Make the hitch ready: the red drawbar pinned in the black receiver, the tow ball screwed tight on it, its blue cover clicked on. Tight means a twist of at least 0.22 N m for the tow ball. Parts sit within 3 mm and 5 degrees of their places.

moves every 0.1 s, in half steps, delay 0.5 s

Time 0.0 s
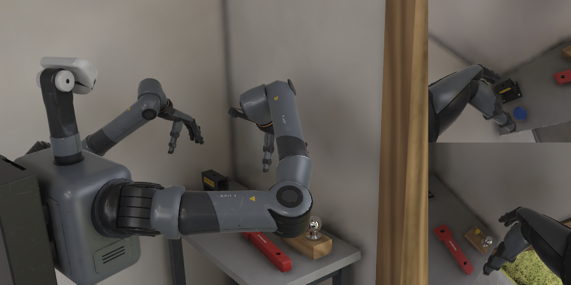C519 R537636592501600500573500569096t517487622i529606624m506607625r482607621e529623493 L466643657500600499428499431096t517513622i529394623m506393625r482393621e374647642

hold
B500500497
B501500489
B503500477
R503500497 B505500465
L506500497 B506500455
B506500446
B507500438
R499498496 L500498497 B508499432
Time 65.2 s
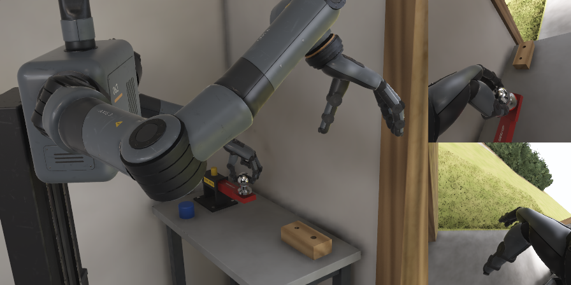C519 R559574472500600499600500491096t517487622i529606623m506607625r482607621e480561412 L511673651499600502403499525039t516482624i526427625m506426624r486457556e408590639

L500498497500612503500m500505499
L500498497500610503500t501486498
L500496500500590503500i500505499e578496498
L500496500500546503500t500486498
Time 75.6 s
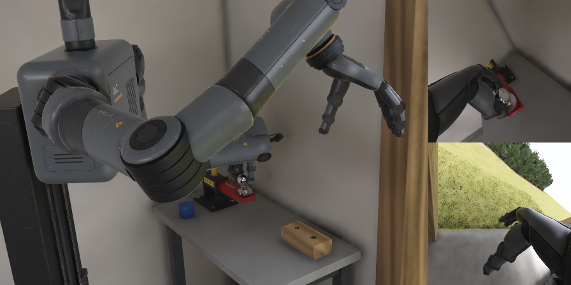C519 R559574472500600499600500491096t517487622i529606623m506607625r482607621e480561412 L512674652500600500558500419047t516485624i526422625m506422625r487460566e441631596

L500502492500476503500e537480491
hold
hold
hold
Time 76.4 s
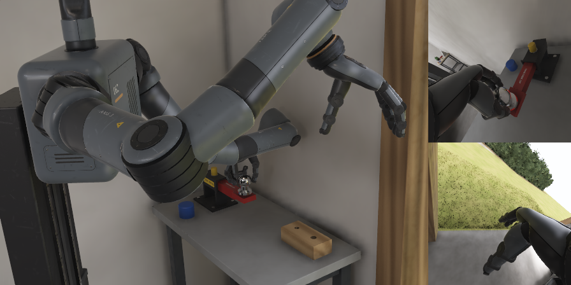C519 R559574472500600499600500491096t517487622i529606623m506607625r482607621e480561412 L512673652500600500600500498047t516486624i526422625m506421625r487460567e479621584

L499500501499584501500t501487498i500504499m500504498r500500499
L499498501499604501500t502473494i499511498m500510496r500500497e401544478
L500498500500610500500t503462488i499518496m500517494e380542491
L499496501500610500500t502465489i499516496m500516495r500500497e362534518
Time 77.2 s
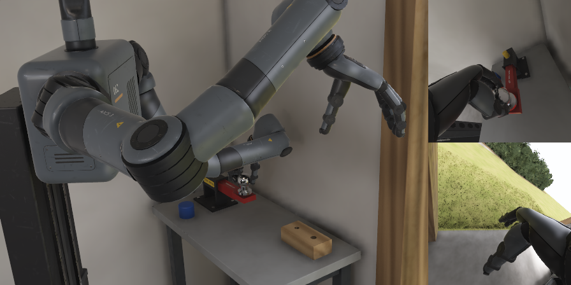C519 R559574472500600499600500491096t517487622i529606623m506607625r482607621e480561412 L512674652499600501578501437039t517482623i526427624m506426624r487459565e466628580

L500496500497612500500t501485497i500506499m500507498e392456567
L500496500500612500500t501487498i500505499m500505499r500499498
L500496500499612499500t500489498i500505499m500505499r500499498
L500496500497612500500m500506499
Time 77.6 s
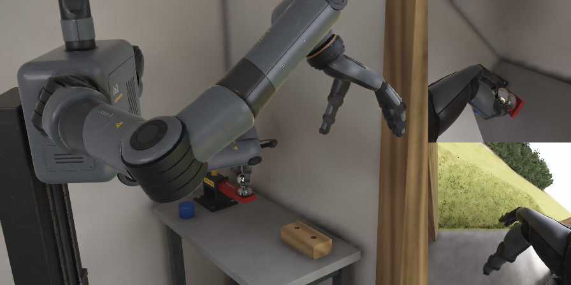C519 R559574472500600500600500491096t517487622i529606623m506607625r482607621e480561412 L513674652499600502517502401038t516482624i526427624m506426624r487459561e435632590

L500496500497610500500t501485497i499507499m500508498r500499499
L500494500497598500500t501482497i499509499m500509498
L501494501497584500500t501481496e531380609
L501496501499578501500m500510497r500499500e547404580
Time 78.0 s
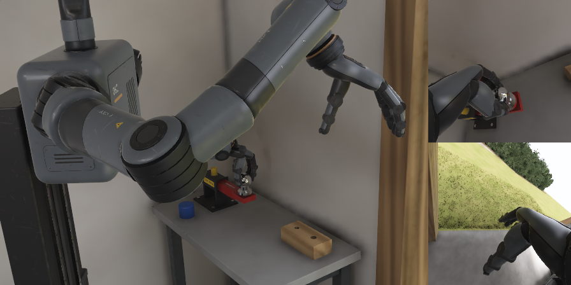C519 R559574472500600500600500491096t517487622i529606623m506607625r482607621e480561412 L512674651498600502430500429039t517482624i526426624m506426624r487459558e411623605

L501496501499576501500e557436556
L501496501499578501500t501483497m500509498
L501496501497584503500
L503494500497598503500t501484497i500507498m500507498
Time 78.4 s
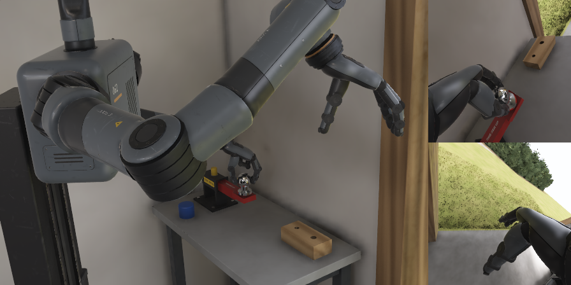C519 R559574473500600499600500491096t517487622i529606623m506607625r482607621e480561412 L512674651499600502400499497039t517482623i526426625m506426624r487458557e405599631

L503496500497608503500t501485497
L501496499499612501500i500506499
L501494499499612501500t501483497i500507499
L503494500500610503500t501479496i499508499m500509498
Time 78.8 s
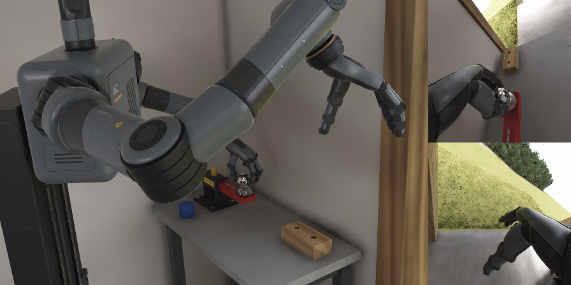C519 R559574472500600500600500491096t517487622i529606623m506607625r482607621e480561412 L511674651499600502411498546039t517482623i526427625m506426624r486457557e415586644

L503494500500592503500e582496496
L503494500500550503500
Lt501480496m500508498
L501494499t501481496m500508498
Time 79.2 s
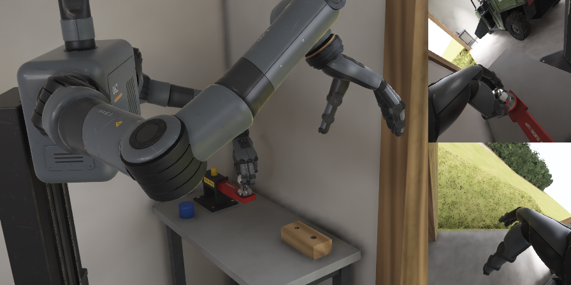C519 R559574473500600499600500491096t517487622i529606623m506607625r482607621e480561412 L511674651500600501478499598039t517483623i526427624m506426624r486457557e433590645

Lt501482497i500507499m500507498
L501494499500496500500t500489498i500504499m500504499
L501494499500492500500t500498500i500501500m500501500
L503494497501474499500t500501500i500499500m500499500
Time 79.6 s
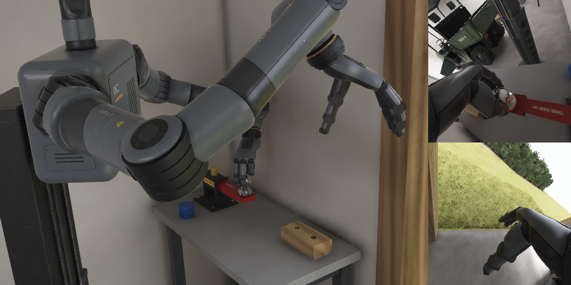C519 R559574472500600499600500491096t517487622i529606623m506607625r482607621e480561412 L511674652499600500531500595039t517482624i526427625m506426624r486457557e448591644

L503496497503438500500t500501500i500499500m500499500
L500496497501408499500t500501500i500498500m500498500
L497498500500394497500t501501500i500498500m500497500e407478509
L497500500500390497500i500498500
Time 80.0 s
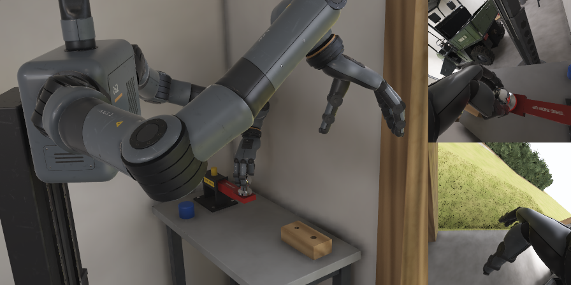C519 R559574473500600499600500491096t517487622i529606623m506607625r482607621e480561412 L511674652499600500529500596040t517483624i526427625m506426624r486457557e448591644

L500498500501388499500t501500500
L500498500501394499500
L503498500501412496500t500499500i500499500r500501504e445456502
L503500500501428496500m500499500r500501505e460474498
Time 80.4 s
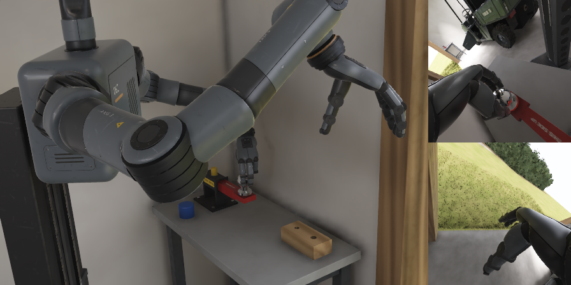C519 R559574472500600500600500491096t517487622i529606623m506607625r482607621e480561412 L512674651499600501479498598045t516486624i526425625m506424625r486457557e439590645

L501502499500434497500i500499500r500501505e457512483
L500502497500434497500r500501505
L501500499500434497500t500499500r500501504
L500498500501434496500t500498500r500501502
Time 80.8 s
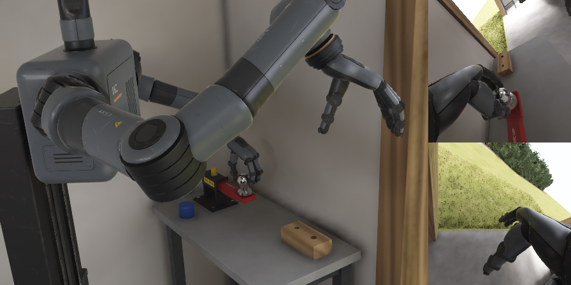C519 R559574472500600499600500491096t517487622i529606623m506607625r482607621e480561412 L511674651498600501416497554047t517486624i526423625m506422625r486457557e421583646

L500500500503422497500
L500502500503404500500
L503502500503392500500
L503502500503388500500t500500499
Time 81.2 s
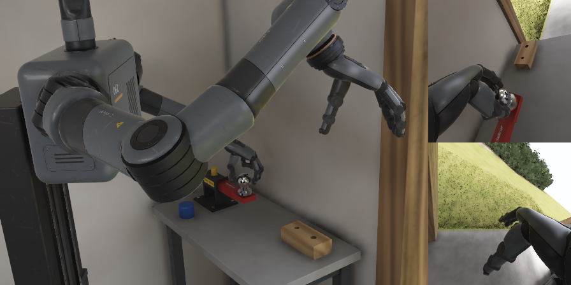C519 R559574472500600499600500491096t517487622i529606623m506607625r482607621e480561412 L512674651498600500400498507047t517486624i526422625m506422625r487459564e411584643

L501502501503388500500t500500499
L501504501503386500500t500499500e594562421
L501504499503386500500t500500501e603542450
L500502500503388500500e609526469
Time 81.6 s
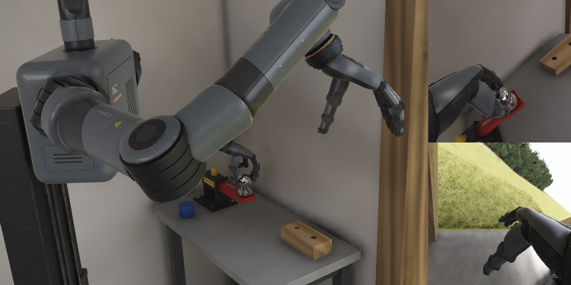C519 R558574472500600499600500491096t517487622i529606623m506607625r482607621e480561412 L512673651499600500410499456046t517485624i526422625m506422625r487459565e404609622

L500500500501388501500e610512491
L500500500501386501500t500499500e616502496
L500498500501390501500r500500501
L499498499500400503500
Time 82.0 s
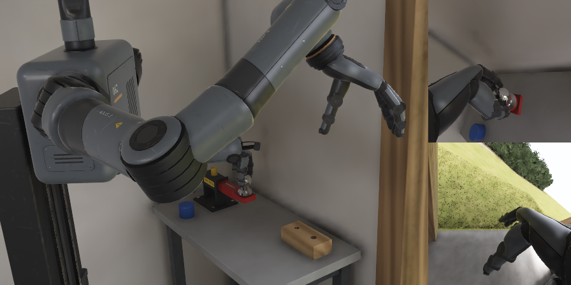C519 R559574472500600499600500491096t517487622i529606623m506607625r482607621e480561412 L512674652500600500482500402047t517485623i526422625m506422625r487459565e419627600

L499496501501404501500e624480459
L497498500501404501500t500499499e642464441
L497502492499408501500e637448452
L500504489499442501500t501498499e585460477
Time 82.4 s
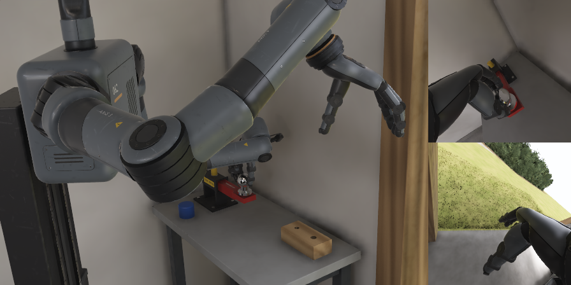C519 R559574472500600499600500491096t517487622i529606623m506607625r482607621e480561412 L512674652501600501552500415047t517486624i526422625m506422625r487459565e442630596

L501502493500478503500t501497500
Lt500499500
hold
hold
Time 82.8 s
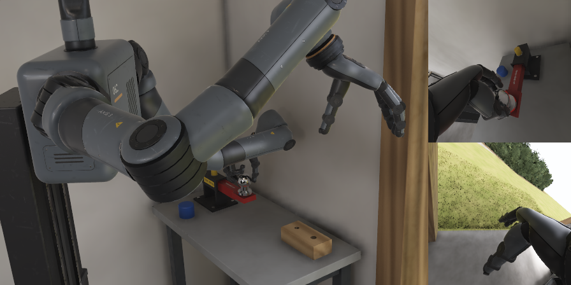C519 R559574472500600499600500491096t517487622i529606623m506607625r482607621e480561412 L512673653500600501598500481048t516486624i526422625m506422625r487459566e468626588

hold
L500500500500506500500t500500501i500505500m500505500r500500501
L500500500500518500500
L499500501500550500500m500505500
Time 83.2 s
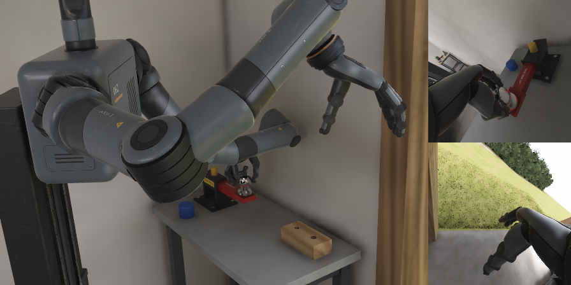C519 R559574472500600499600500491096t517487622i529606623m506607625r482607621e480561412 L512674652499600501600501499047t517485623i526422625m506422625r487459566e479621585

L499500501500584500500t501488498i500504499m500503499r500500499
L500500500500604500500t502475495i499510498m500509497r500500497e401544475
L501498499500610500500t503464489i499515496m500514494e381540490
L500498500501612501500t502468491m500513495r500500497e369532511
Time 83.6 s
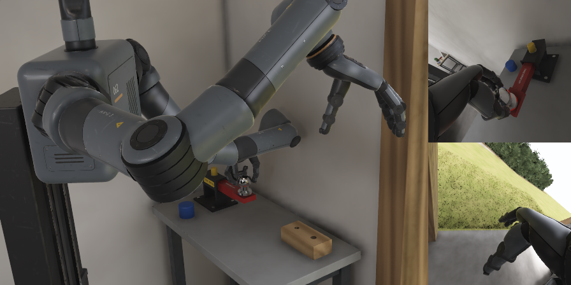C519 R559574472500600499600500491096t517487622i529606623m506607625r482607621e480561412 L512674652499600501600501496045t516486624i526425625m506424625r487459566e479621585

L500496503501610501500t501470492i499516496m500515495r500500497e352518551
L500494503500612500500t501474493i499514497m500514496e338496596
L500496500497612500500t501477495i499511498m500511497r500500497e348474600
L499496499497612500500t501481496i499509498m500508498
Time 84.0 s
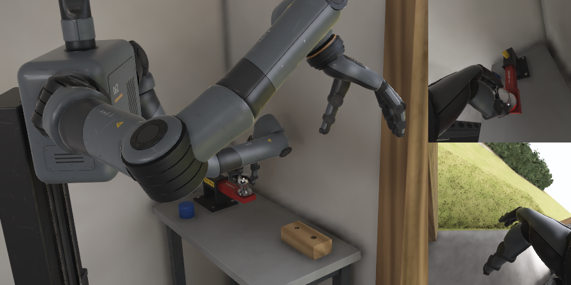C519 R559574472500600499600500491096t517487622i529606623m506607625r482607621e480561412 L512674652499600501584501446040t517483624i526427624m506427624r487459565e465628580

L499496499499612501500t501485497i499507499m500507498r500499497
L499496499500612500500t500487498i500506499m500506499
L500496500499612499500t500489498m500505499r500499498
L500496500497612500500t500488498i499507499m500507498r500499498
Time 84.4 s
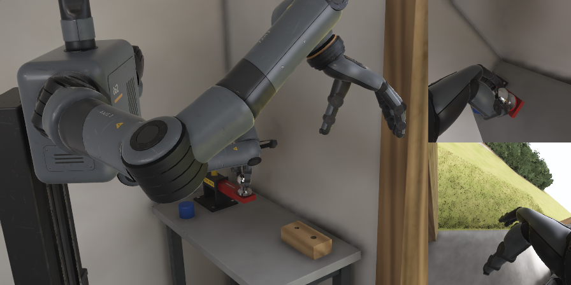C519 R559574472500600500600500491096t517487622i529606623m506607625r482607621e480561412 L513674652499600502516502401038t516482623i526428624m506427624r487459561e434632590

L500496500497608500500t501486498i499508499m500508498
L501494501497594500500t501485498i499509499m500509498r500499499
L501494501497578500500t501484497
L501496501499570501500e547386586
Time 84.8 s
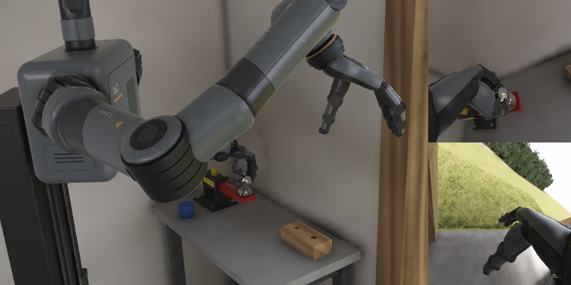C519 R559574472500600500600500491096t517487622i529606623m506607625r482607621e480561412 L512674651498600502438500422039t517482623i526427625m506426624r487458558e411622606

L500496503499566501500t500485498i500507499m500507498e551430553
L500496503499566501500t500487498
L501496501499568501500i500506498m500506498
L501496501499578501500t500488498
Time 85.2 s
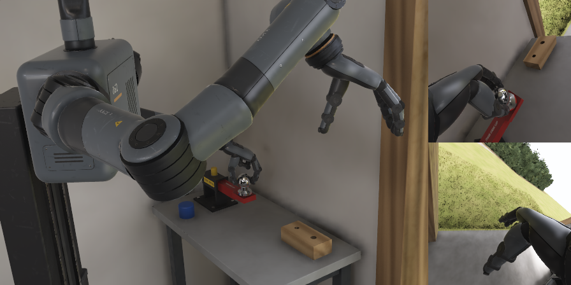C519 R559574473500600499600500491096t517487622i529606623m506607625r482607621e480561412 L512675651499600501400499496039t517482624i526427625m506426625r486457556e405598632

L501496501499596501500i500505499
L501496501499608501500t501486498i500507499m500507498
L503494500499612504500t501482497i499509499m500509498
L503494500499610504500
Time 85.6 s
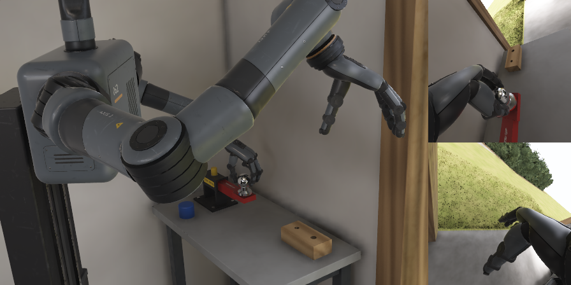C519 R559574472500600500600500491096t517487622i529606623m506607625r482607621e480561412 L511675651499600502410498545039t516483624i526427625m506426625r486457556e415583645

L501494501500608503500
L501494501500584503500t501483497i500507498m500507498
L503494500500542503500t501484497i500506498m500506498
Lt500486498i500505499
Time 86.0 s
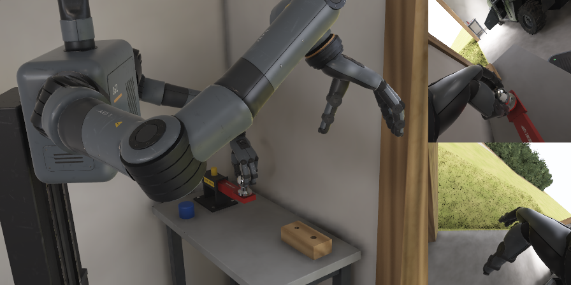C519 R559574472500600499600500491096t517487622i529606623m506607625r482607621e480561412 L511675651500600501463499593039t516483624i526427624m506426624r486457556e429588646

hold
Lt500485497i500507499
L504494499500496500500t500492499i500503499m500503499
L504494499500490500500t501500500i500500499m500501500
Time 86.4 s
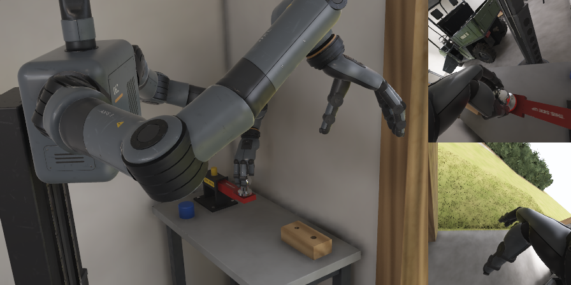C519 R559574472500600499600500491096t517487622i529606623m506607625r482607621e480561412 L511675651499600501529500596039t517483624i526428625m506427624r486457556e447591644

L503496497501466499500t500501500i500499500m500499500
L503496497501430499500t500502500i500499500m500499500
L500496500501404499500t500501500i500498500m500498500e422484511
L497498500500392497500t500502500i500498500m500497500
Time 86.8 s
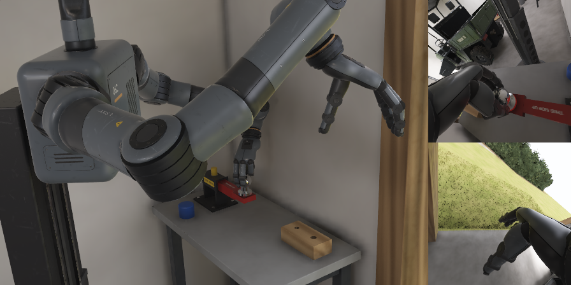C519 R559574473500600499600500491096t517487622i529606623m506607625r482607621e480561412 L511675651499600501530500595039t517483624i526427625m506427624r486457556e448591644

L497498500500388497500
L500498500500388497500e408470499
L501498501500396497500t500499500i500498500m500499500r500501503
L503500500500412497500t500498500m500499500r500502506
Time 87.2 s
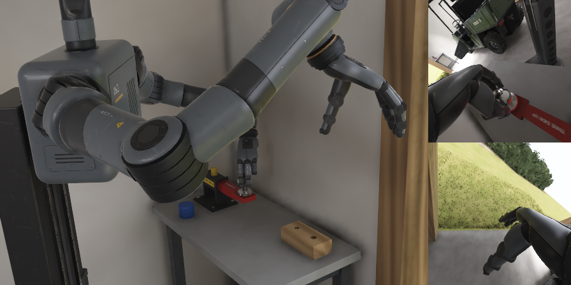C519 R559574472500600500600500491096t517487622i529606623m506607625r482607621e480561412 L512674651499600501495499600044t517486624i526426624m506425624r486457556e443591645

L503500500500426497500r500503507e452492489
L503500500500432497500t500498500r500501506e447532471
L501500499500430497500r500500504
L501498499503428497500r500500502
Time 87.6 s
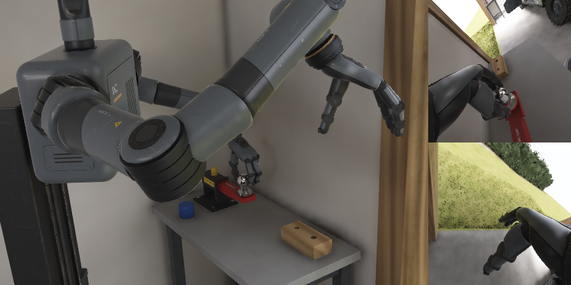C519 R558574472500600499600500491096t517487622i529606623m506607625r482607621e480561412 L511674651498600501424498565048t517488624i526424624m506423624r486457556e423586646

L500498500503424497500
L501500501503410497500
L503502500501396499500
L503502500503388500500r500500501
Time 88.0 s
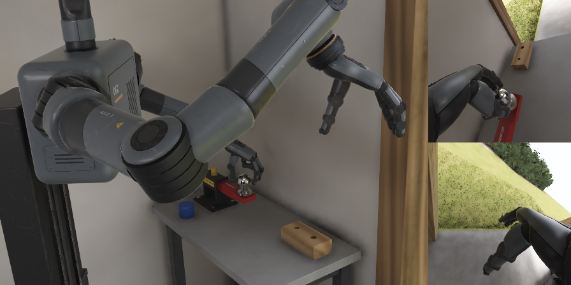C519 R559574472500600499600500491096t517487622i529606623m506607625r482607621e480561412 L512674651498600500401498515047t517486624i526422624m506422624r487460564e412584643

L501502501503388500500
L500502500503388500500e587564417
L500502500501386501500e599544445
L500502500501386501500e604526474
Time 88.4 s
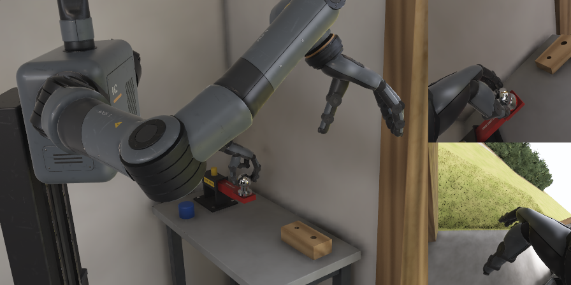C519 R558574472500600499600500491096t517487622i529606623m506607625r482607621e480561412 L512674651500600500411499455047t517485624i526422624m506422624r487460565e404607624

L500502503501388501500e607514493
L500500503503386503500
L499498501501386501500e623502478
L500498497501388501500
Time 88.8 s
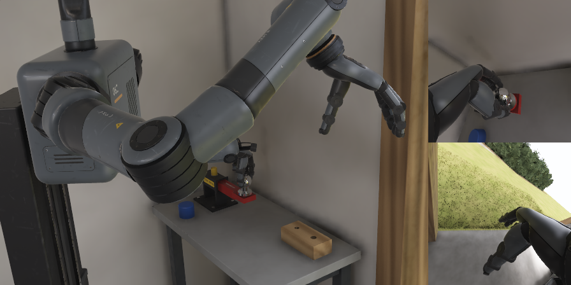C519 R559574472500600499600500491096t517487622i529606623m506607625r482607621e480561412 L512674651500600500473500404046t517485624i526422624m506422624r487460566e417627601

L499498499501388501500e633478468
L497498500501394501500e644462451
L497502494499406501500e638448453
L498502490497438503500
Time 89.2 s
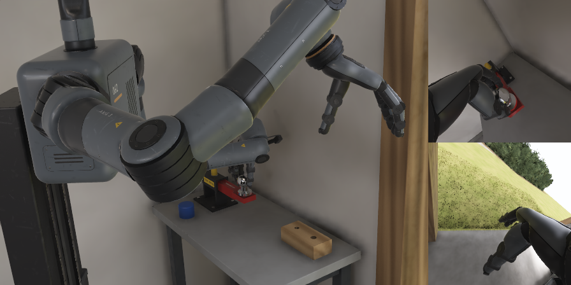C519 R559574472500600499600500491096t517487622i529606623m506607625r482607621e480561412 L512674652500600500554500416047t517486624i526422624m506422624r487460566e440631596

L500502492500476503500e535482493
hold
hold
hold
